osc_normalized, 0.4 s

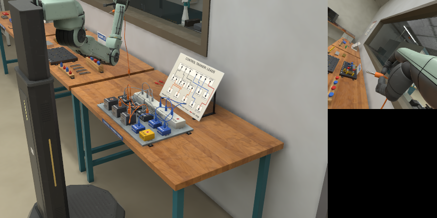R 578 533 497, 21 54 -81, 32 75 58, 1, tips 24 41 128, 25 68 131, 8 54 75, -13 52 67. Base. Camera -550 -1844 1078, 48 76 -44, 85 -53 1

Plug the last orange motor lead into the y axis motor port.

[0.000, -0.002, 0.195, 0.000, 0.000, 0.000, 1.00, 0.000, 0.000, 0.000, 0.000, 0.000, 0.000, 0.000, 0.000, 0.000, 0.000, 0.000, 0.000, 0.000, 0.000, 0.000]
